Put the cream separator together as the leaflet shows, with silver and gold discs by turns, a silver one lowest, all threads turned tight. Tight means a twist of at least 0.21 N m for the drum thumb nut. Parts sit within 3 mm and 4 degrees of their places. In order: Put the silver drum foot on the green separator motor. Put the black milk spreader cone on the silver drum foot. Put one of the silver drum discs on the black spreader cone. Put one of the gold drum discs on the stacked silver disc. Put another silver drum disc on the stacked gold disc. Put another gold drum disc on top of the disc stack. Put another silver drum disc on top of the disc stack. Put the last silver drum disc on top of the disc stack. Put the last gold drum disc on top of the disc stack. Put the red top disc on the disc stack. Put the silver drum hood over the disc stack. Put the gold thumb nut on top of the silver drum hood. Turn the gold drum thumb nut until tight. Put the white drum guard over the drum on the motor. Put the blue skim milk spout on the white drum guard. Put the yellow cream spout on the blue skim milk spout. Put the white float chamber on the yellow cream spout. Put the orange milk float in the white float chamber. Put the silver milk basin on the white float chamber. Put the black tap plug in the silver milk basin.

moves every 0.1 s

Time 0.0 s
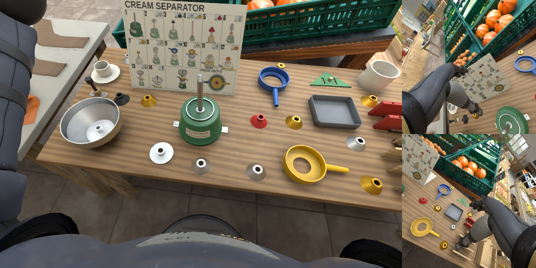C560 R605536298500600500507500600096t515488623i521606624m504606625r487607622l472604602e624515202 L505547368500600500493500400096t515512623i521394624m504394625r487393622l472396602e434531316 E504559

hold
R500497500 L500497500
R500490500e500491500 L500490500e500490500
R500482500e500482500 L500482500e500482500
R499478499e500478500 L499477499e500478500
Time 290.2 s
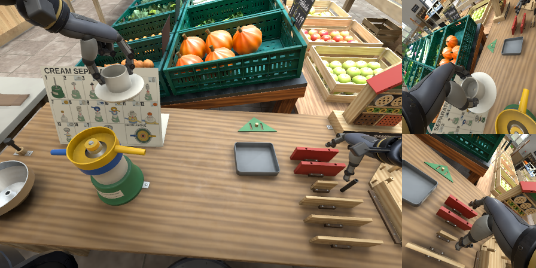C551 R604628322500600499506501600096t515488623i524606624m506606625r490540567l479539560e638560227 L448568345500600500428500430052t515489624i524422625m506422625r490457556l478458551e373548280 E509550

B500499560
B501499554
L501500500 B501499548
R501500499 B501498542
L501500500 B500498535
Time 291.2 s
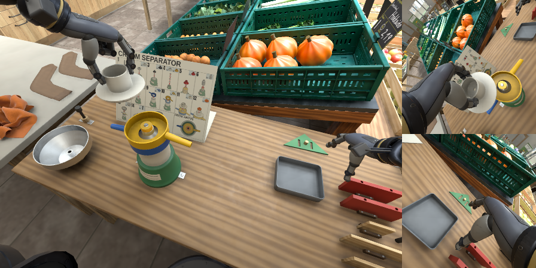C551 R605628322500600499506501600096t515488623i524606624m506606625r490540567l479539560e638560227 L449568345500600500428500430052t515489624i524422625m506422625r490457556l478458551e374548281 E509550

hold
hold
R505500497500501500500t500502501i500498501m500496501 L503502495 B500500500
R513500495500503500500t500511501i500489501m500488500 L509507491
R526501490500507500500t500511501i500489501m500487500 L518513483
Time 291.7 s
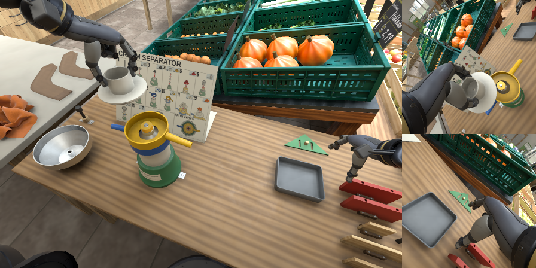C551 R607628320500600499508501600094t515492624i524601626m506601625r490540567l479539560e639560225 L451570343500600500428500430052t515489624i524422625m506422625r490457556l478458551e374549281 E509550

R537502486500510500500t500513500i500489500m500488500 L524519476
R546502482500513500500t500512500i500489500m500488500 L525526475
R549502481500515500500t500513500i500489500m500488500 L522529479
R551502482500517500500t500514500i500489500m500488500 L513524488
R551502483500518499500t500512500i500489500m501488500 L505517496
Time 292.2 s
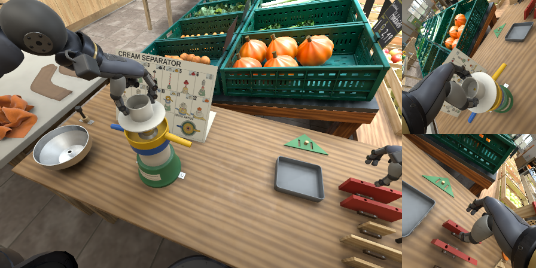C551 R631630312499600499532501595054t515512624i524582626m506581625r490540567l479539560e638557213 L462582333500600500428500430052t515489624i524422625m506422625r490457556l478458551e374551281 E509550

R550502483500518499500t499500500i500500499m501500500 L500508499500500500500
R550502483500518500500t500505499i500497499m500497499r500500498l500500499 L500502500
R549502484500518500500t500501500i500496500m500497500r500500499l500501500 L500499500
R549503484500518499500t500504500i500496500l501500500
R549503486500518499500t500503500i500496500
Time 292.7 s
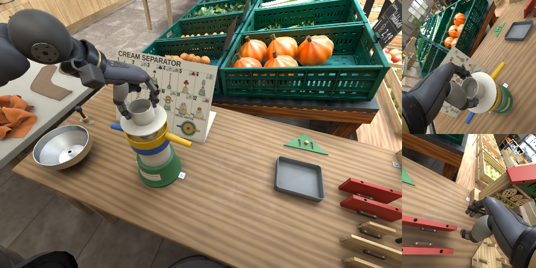C551 R658631303499600500562501579040t515519624i524575625m506573625r490540566l479539559e637556208 L462584332500600500428500430052t515489624i524422625m506422625r490457556l478458551e373552281 E509550

R550503486500518499500t500507499m500498499
R550503486500518500500t500501500m500499500
R550504486500518500500t500505500i500498500m500496500l500500499
R551505487500518499500t500498501i500501501m500501501l499500500
R552506487500517499500i500500501m500501500
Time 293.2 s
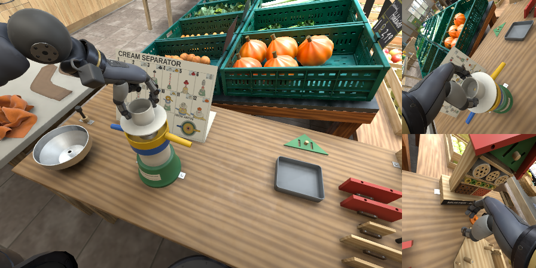C551 R685633295499600500584501554032t515524624i524572625m507570625r490540566l479539559e638557211 L462584333500600500428500430052t515489624i524422625m506422625r490457556l478458551e373552281 E509550

R552507487500516499500l500500501
R550509488500515499500i500499500
R540512491500511499500
R528515494500507499500e501507522
R515514497e500504516
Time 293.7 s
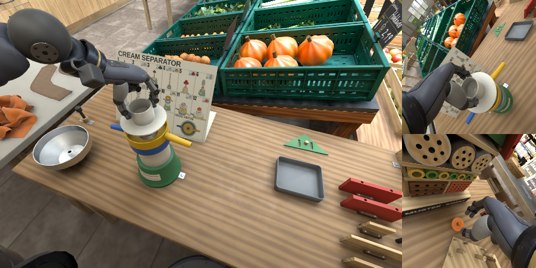C551 R708639290499600500595501533035t515522625i524572626m507572625r490540566l478539560e638561223 L462584333500600500428500430052t515489624i524422625m506422625r490457556l478458551e373552281 E509550

R505510499500501499500
R500506499
hold
hold
R499505500t500505499i500494499m500496500 L500502500t502478497i499511499m501511497
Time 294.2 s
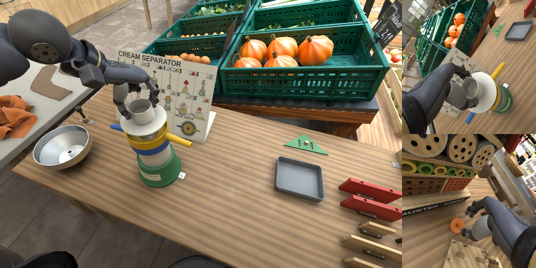C551 R710642290500600500595500532035t515522625i524572626m507572625r490540566l478539560e638562225 L462585333500600500428500430052t515489624i524422625m506422625r490457556l478458551e373552281 E509550

R499511500t500506499i500493499 L499504500t501481497i499510499m501510497
R499519500t500505500i500494500m500495500 L499508500t501482498i499509499m501509498
R500523500t500503500i500496500m500495500 L499512500501500501500t501484498i499508499m500508498
R500521500t500503500i500496500m500495500 L500514500
R500514500t500504500i500495500m500495500 L500513500t501485499m500507498
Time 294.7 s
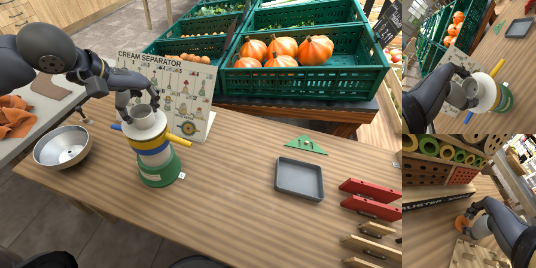C551 R710651290500600500595500532021t515528624i524564625m506565625r490540566l478539560e638566229 L461589333499600501428500430052t515489624i524422625m507422625r490457556l478458551e373553280 E509550

R500506500i500495500m500495500 L500509500i499507499
Rt500503500i500495500m500495500 L500505500t501486499
Rt500504500i500495500m500495500 L500502499
R500500500i500495500m500495500 L500501499
Rt500504500i500495500m500495500
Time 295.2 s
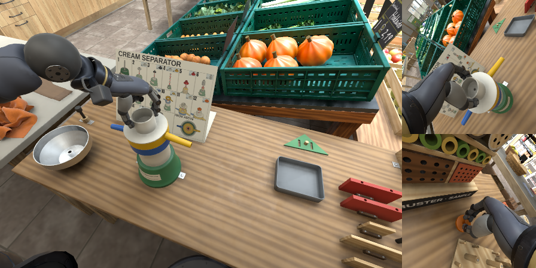C551 R710653290500600500595500532009t515533624i524556626m507557625r490540566l478539560e638566230 L461592333499600501428500430052t515490624i524422625m507422625r490457556l478458551e373554280 E509550

Rt499500500i500497500m500499500 Lt501486499i499506500
Rt500505499i499498499m500499499l500500499
Rt501510497i499497498m499497498r500501498l501500497
Rt501513496i499496498m499495498r500500497
Ri499495498r500500497l501501497
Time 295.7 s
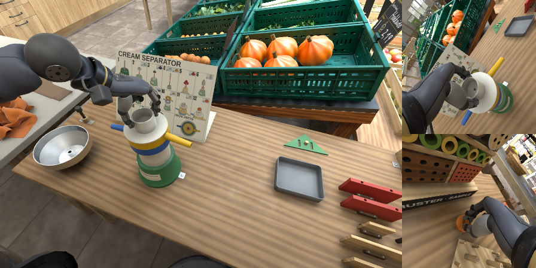C551 R710653290500600500595500532006t515535624i524555625m506556625r490540564l479539558e638566230 L461592333499600501428500430053t515489624i523422626m507422625r490457556l478458551e373554280 E509550

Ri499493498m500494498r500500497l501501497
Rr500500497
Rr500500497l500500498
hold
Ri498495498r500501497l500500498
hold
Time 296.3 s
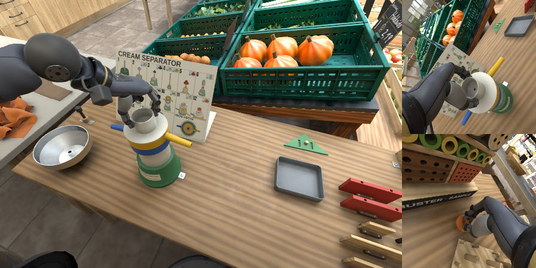C551 R710653290500600500595500532005t515535624i524554625m506556625r490540559l479540553e638566230 L461592333499600501428500430053t515489624i523422626m507422625r490457556l478458551e373554280 E509550

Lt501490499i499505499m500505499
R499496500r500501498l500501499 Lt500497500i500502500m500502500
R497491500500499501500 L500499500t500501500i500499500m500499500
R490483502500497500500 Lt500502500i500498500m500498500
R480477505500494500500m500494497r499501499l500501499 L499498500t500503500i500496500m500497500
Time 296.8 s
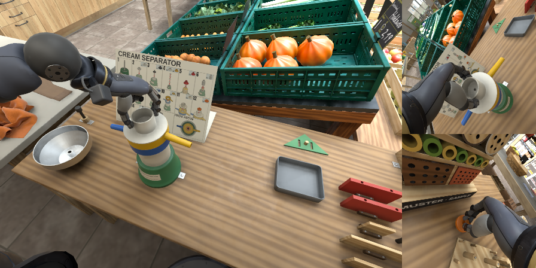C551 R708649290500600500594500534005t515535624i524554625m506556626r490541556l478541552e638564227 L461592333499600501428500430056t515492624i524420626m507421625r490457556l478458551e373554280 E509550

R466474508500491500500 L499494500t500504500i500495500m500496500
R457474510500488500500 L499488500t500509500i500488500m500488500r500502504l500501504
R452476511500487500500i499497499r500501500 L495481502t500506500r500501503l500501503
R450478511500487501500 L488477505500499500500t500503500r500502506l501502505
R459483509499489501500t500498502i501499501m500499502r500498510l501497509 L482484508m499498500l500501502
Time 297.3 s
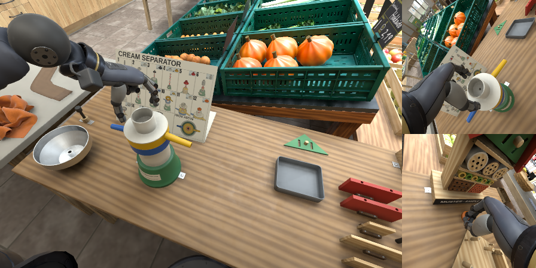C551 R685636295501600500585499552000t515542622i523551624m506551623r490543556l478542551e638557212 L459585334499600501429500430076t515499624i524408626m507409625r490459560l478460554e372553279 E509550

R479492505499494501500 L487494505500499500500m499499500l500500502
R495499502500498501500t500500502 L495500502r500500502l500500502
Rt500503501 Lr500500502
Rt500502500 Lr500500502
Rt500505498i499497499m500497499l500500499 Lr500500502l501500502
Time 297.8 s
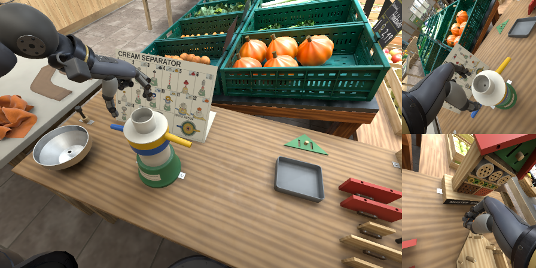C551 R680634296500600500582500557000t515541625i524551626m506551625r490540566l479539560e637557210 L456583335499600501429500429077t515499624i524408626m506408625r490460564l478460557e371553278 E509550

Rt500504498m500498499r500500498l500501498 Lr500500502
Rr500500497l501500497
R501499499t500503499i499499499m500499499r500500498l501500498 Lt500494500i500505500m500506500l500501501
R505497495t500496500i501506501m500506500l501500500 Lt500488500i500511500m500512500
R510493489t500486500i501515501m501515500r500500502l500500502 Lt500488500i500511500m500512500
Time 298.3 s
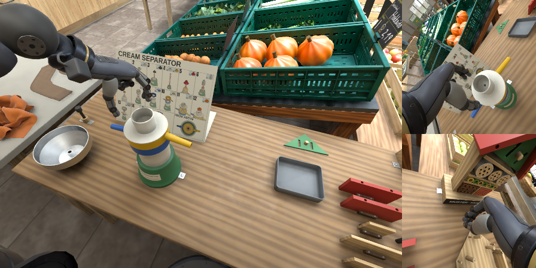C551 R681634296500600500582501557000t515540624i524552625m507551625r490540563l479539557e637556210 L456583335499600501429500429065t515494625i524413626m506414625r490460566l479461560e371553278 E509550

R518486481t500481500i500516500m500517500 Lt500494500i500505500m500502500
R524482474i500516499m500516500r500500502 Lt500496500m500502500r500500499l500500499
R526481471i499510499l500500501 Li500504500m500504500r499500500l500499500
R524482473r500500501 Lt500497500
R517487480 Lt500497500i500503500m500501500
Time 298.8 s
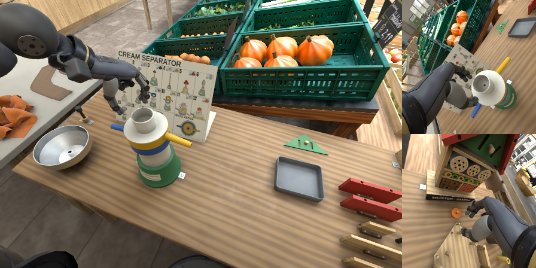C551 R693625283500600500582500557035t515522624i524572625m507572625r490540566l479539560e636554201 L456583335499600501429500429049t515485624i524421626m506422625r490460566l478461559e371553278 E509550

R509492488 Lt500500499i500501500m500501500l501500500
R504497495 Lt500498500i500502500m500502500
Lt500499500i500501500m500501500r501500500
hold
hold
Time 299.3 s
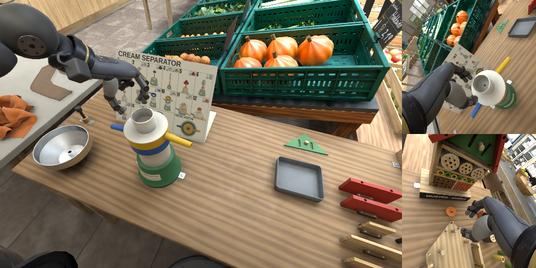C551 R695623280500600500582500557036t515521624i523572625m507572625r490540566l479539560e635553200 L456583335499600501429500429045t515483624i523423626m506423625r490460566l479461559e371553278 E509550

R502501504 L499497500500499500500t500501500
R505503508500501500500 L496495501500497500500
R510508515500504500500 L489495503500493500500
R515513522500507500500 L480497506500489500500
R517520527500510499500 L473502508500485500500
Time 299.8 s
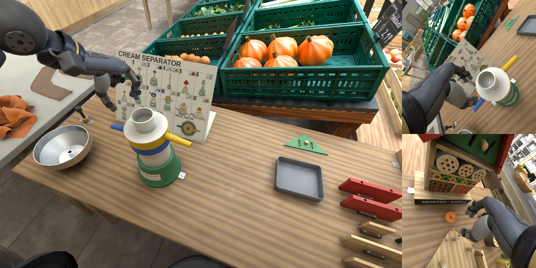C551 R701627287499600500586501551036t515521624i523572625m507572625r490540566l479539560e637555208 L450581337499600501439500421046t515484624i523423626m506423625r491460566l479461559e370553275 E509550

R517527527500512499500 L470507508500482500500
R513530521500510499500 L470511507500481500500
R509529513500506499500 L472511507500482500500
R504522505 L473510506500482500500
R501514501 L474511505500481500500
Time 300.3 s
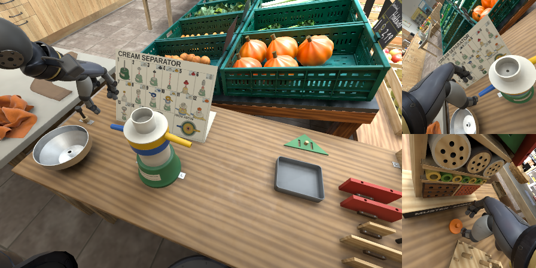C551 R706641295500600500592500540036t515521624i523572625m507572625r490540566l479539560e638563225 L434587340499600501469500405046t515484624i523423626m506423625r491460566l479461559e366554266 E509550

R500506499 L475511505500481500500
L476511506500482500500
L477512506500482500500
L477512505500481501500
L477511504500481501500
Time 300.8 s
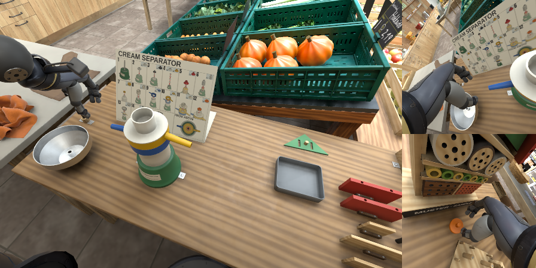C551 R706642295501600500592500540036t515521624i523572625m507572625r490540566l479539560e638563226 L421593343499600500504500400046t515484624i523423626m506423625r491460566l479461559e365555262 E509550

L478511504500482500500
L478512505500482500500
L478512505500482500500
L478512504500481500500
L478512504500481500500
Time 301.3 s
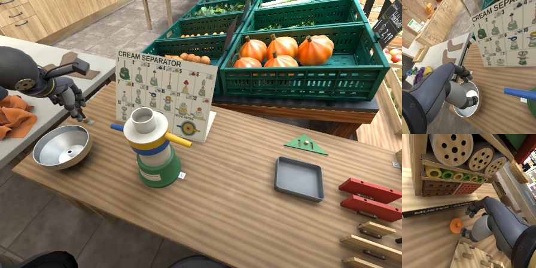C551 R706642295501600500592500540036t515521624i523572625m507572625r490540566l479539560e638563226 L409600346500600500538500407046t515484624i523423626m506423625r491460566l479461559e365556261 E509550

L478513503500482501500
L478513503500482501500
L478513503500482500500
L477513503500481500500
L477514502500481500500
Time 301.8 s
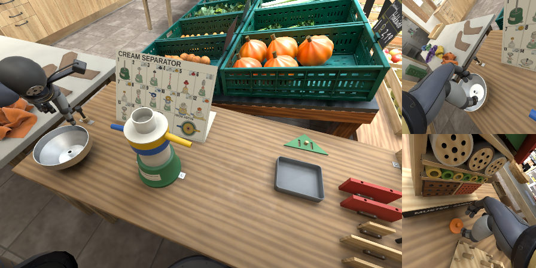C551 R706642295501600500592500540036t515521624i523572625m507572625r490540566l479539560e638563226 L397607347500600500567500426046t515484624i523423626m506423625r491460566l479461559e365557263 E509550

L476515501500482500500
L476516501500482500500
L475516500500482500500
L475517499500482501500
L474518498500482501500
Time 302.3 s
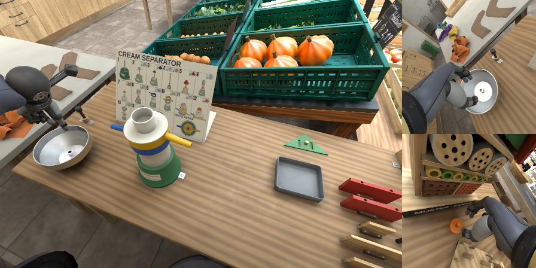C551 R706642295501600500592500540036t515521624i523572625m507572625r490540566l479539560e638563226 L384616347500600500588500453046t515484624i523423626m506423625r491460566l479461559e366559265 E509550

L474518497500483500500
L476517496500485500500
L482513496500489500500
L489509497500494500500
L495505498
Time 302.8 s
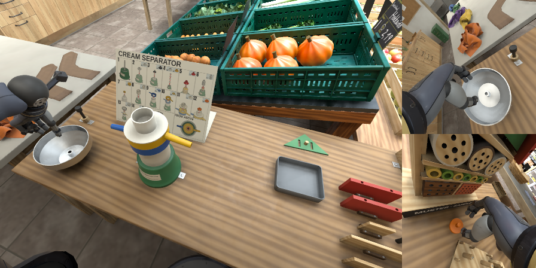C551 R706642295501600500592500540036t515521624i523572625m507572625r490540566l479539560e638563226 L374623346500600500596500472046t515484624i523423626m506423625r491460566l479461559e366560265 E509550

hold
L500500500
hold
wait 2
R500505500t500504500i500497500m499495500
R499510500501500501500
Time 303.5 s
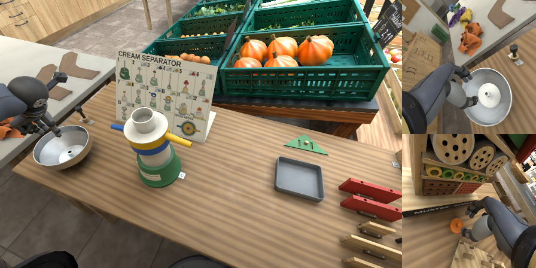C551 R706644295500600500592500540032t515523624i523571625m506570625r490540566l479539560e638563226 L374623346500600500596500471046t515484624i523423626m506423625r491460566l479461559e366560265 E509550

R499518500t500504500i500497500
R499523500t500503500i500497500m500496500
R499521500t500503500i500497500m500496500
R500514499t499503500i500497500m500496500
R500507500t499503500i500497500m500496500
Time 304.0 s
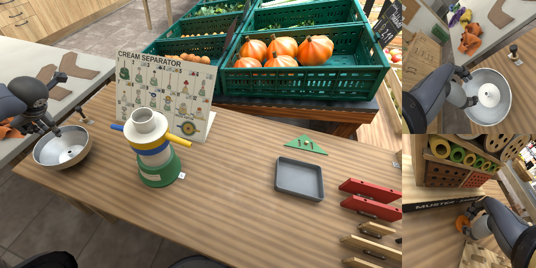C551 R705653295499600501592500540021t515528624i523566625m506563625r490540566l479539560e637567230 L374623345500600500596500471046t515484624i523423626m506423625r491460566l479461559e366560265 E509550

Rt500503500i500497500m500496500
Rt500503500i500497500m500496500
Rt500503500i500497500m500495500
Rt500503500i500497500m500495500
Rt500503500i500496500m500495500
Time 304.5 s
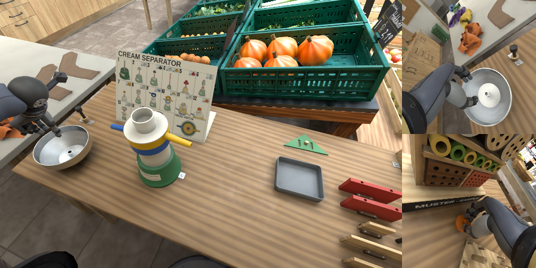C551 R705653295500600501592500540011t515532624i523561625m506556625r490540566l479539560e637567230 L374623345500600500596500471046t515484624i523423626m506423625r491460566l479461559e366560265 E509550

Rt500503500m500495500
Rt500499500i500496500m500498500
Ri500496500m500501499
Ri500496500
Ri500496500m500501500
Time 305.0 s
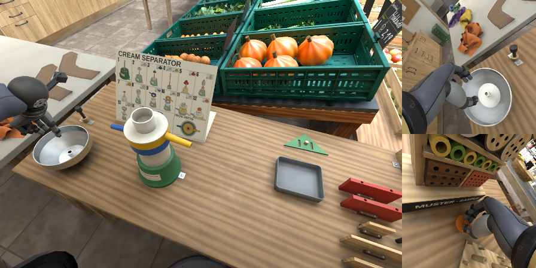C551 R705653295500600501592500540009t515531624i524556625m506555625r490540566l479539560e637567230 L374623345500600500596500471046t515484624i523423626m506423625r491460566l479461559e366560265 E509550

Rt500503500i500500499m500499500
Rt501508498i500499499m500497499r500500498l500500498
Rt501507498r500500497l501500497
Rt500505499i499497499r500500497
Ri499496499m500497499r500500497l501501497
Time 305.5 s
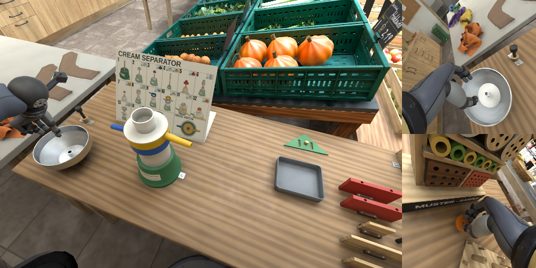C551 R705653295500600501592500540007t515534624i524557625m506554625r490540563l479539557e637567230 L374623345500600500596500471046t515484624i523423626m506423625r491460566l479461559e366560265 E509550

R500499500t500506499i499495499r500500497
R500494500t501507498r500500497l500500498 L499505500500502500500
R498488500t501508498m500497499r500500497l500500498 L499512500500504500500
R489479502l500501498 L500520500501509500500
R478471505 L501524500501513500500
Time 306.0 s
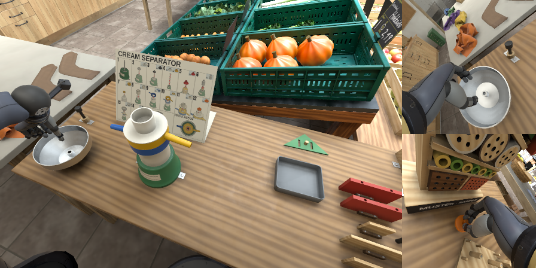C551 R702647296500600501592500540006t515534624i524556625m506554625r490540559l479540553e638565227 L374629346500600500593500462046t515484624i523423626m506423625r491460566l479461559e366560264 E509550

R466467508500496500500i499495498r500501498l500501498 L500522499500510501500
R457469509500492500500t501508498i499494498m500496498 L499517499500505500500
R452473511500490501500t502510497m500495498 L500510500
R450476511499489501500t502511497r500501499l500501499
R449477511499488500500i498494498
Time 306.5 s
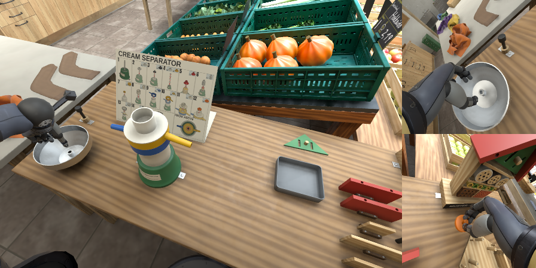C551 R678631301500600500584500554005t515534624i524556625m507553625r490541557l478541551e638557214 L374636346500600500590500456046t515484624i523423626m506423625r491460566l479461559e366561264 E509550

R449479511500487501500r500501499
R448480512500486501500r499501499
R448481512500485501500
R447482511500485501500
R448482511500485501500
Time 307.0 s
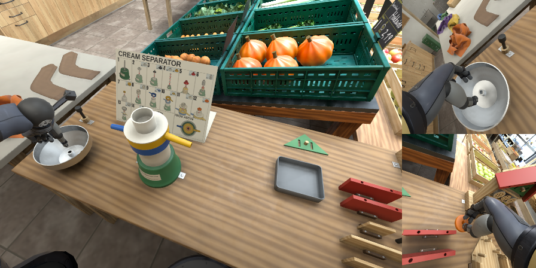C551 R650620307500600500567500574005t515534624i524556625m507553625r489542556l478542551e637555209 L374635346500600500590500456046t515484624i523423626m506423625r491460566l479461559e366561264 E509550

R448482511500485500500
R447483511500485500500
R447484511500484501500
R447484511499484501500t501509497i499494498m499496498
R447484510499484501500t501507498i499495498m499497498r500501500
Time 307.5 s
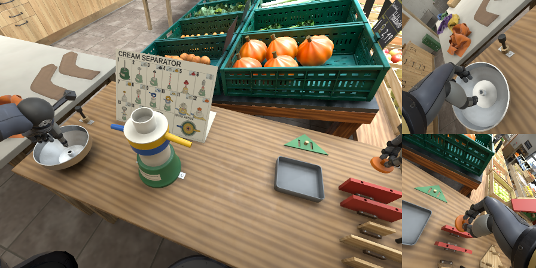C551 R622611313500600500543500590005t515534624i524556626m506553625r489542556l478542551e638556213 L374635346500600500590500456046t515484624i523423626m506423625r491460566l479461559e366561264 E509550

R447484510500483500500
R447485510500483500500m500497499e501502523 Le499500500
R446485510500484501500e501501529
R446485510500484501500e500500532
R447487509500484500500e498501536
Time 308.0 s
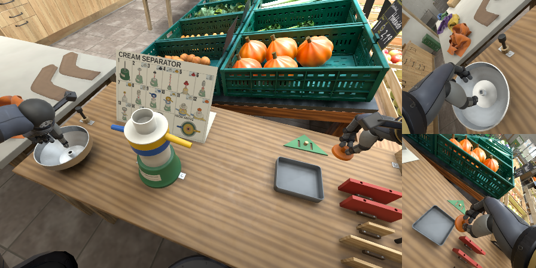C551 R592604318500600500514500599005t515534624i524556625m506553625r490543556l478542551e638558227 L374636346500600500590500456046t515484624i523423626m506423625r491460566l479461559e366562264 E509550

R447486510500484500500 Le499497502
R446485509500484501500
R446485509500484501500
R446486509500485500500
R446486508500485500500
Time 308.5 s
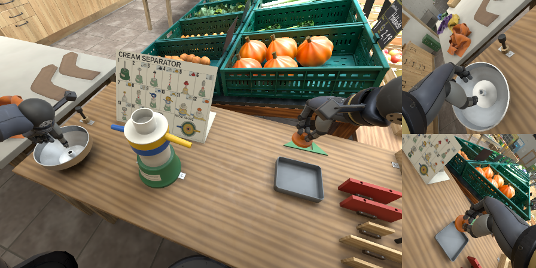C551 R563596323500600500484500599005t515534624i524556625m506553625r490543556l478542551e634557250 L374636346500600500590500456046t515484624i523423626m506423625r491460566l479461559e366561264 E509550

R445487508500485501500
R446487508500486501500e477493545 Le499500500
R446487507500486500500e474491544 L500500500
R445487506500487500500e470491543
R445487507500488501500e468491540
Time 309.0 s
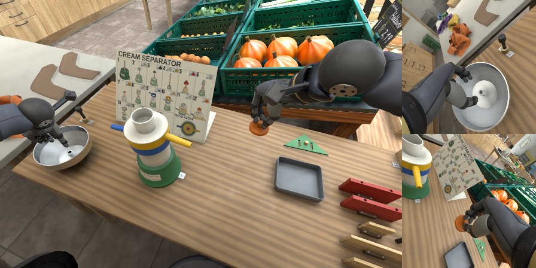C551 R534588326500600499459501591005t515534624i524556625m506553625r490543556l478542551e621553274 L374636346500600500590500456046t515484624i523423626m506423625r491460566l479461559e366560264 E509550

R446488506500488501500
R446488506501489500500
R445488506501491500500
R445488505500494501500
R445489505500497501500
